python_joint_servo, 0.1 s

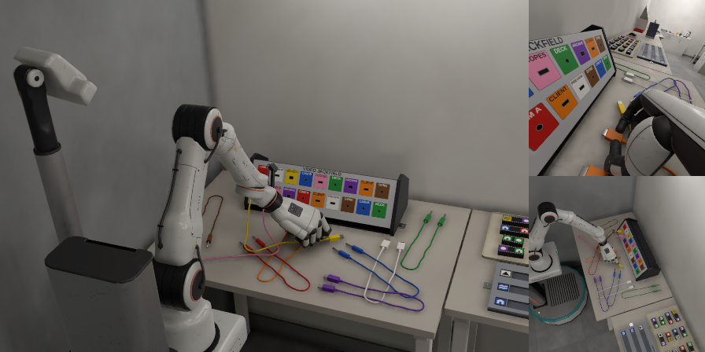R joints -2 28 116 -81 46 145, 642 -115 -2, 36 2 -93, -2 -100 -3, 4, tips 25 48 153, 25 86 155, 9 62 93, -14 58 84, -30 57 76. Torso joints 443. Base. Camera -919 -698 1178, 79 36 -50, 38 -92 -7
arm.servo_j([-0.030, 0.484, 2.031, -1.407, 0.808, 2.524])
arm.gripper.move(0.004)
arm.move_thumb(0.025, 0.048, 0.153)
arm.move_index(0.025, 0.086, 0.155)
arm.move_middle(0.009, 0.062, 0.093)
arm.move_ring(-0.014, 0.058, 0.084)
arm.move_little(-0.030, 0.057, 0.076)
torso.move(0.443)
base.move(0.000, 0.000, 0.000)

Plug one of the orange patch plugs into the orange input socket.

arm.servo_j([-0.037, 0.498, 2.030, -1.440, 0.831, 2.549])
arm.gripper.move(0.003)
arm.move_thumb(0.024, 0.049, 0.153)
arm.move_index(0.025, 0.084, 0.155)
arm.move_middle(0.009, 0.063, 0.091)
arm.move_ring(-0.015, 0.058, 0.082)
arm.move_little(-0.030, 0.058, 0.074)
